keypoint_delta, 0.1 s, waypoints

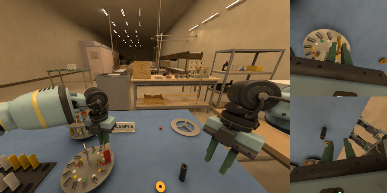R 204 278 194, -24 96 -13, 53 1 -85, 28. L -179 337 329, 0 100 0, 98 0 -19, 14. Base. Camera 433, 0 35 94, 100 0 0

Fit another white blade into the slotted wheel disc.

R498499500502502499502501499 L501472501498500498498500498 B501500500
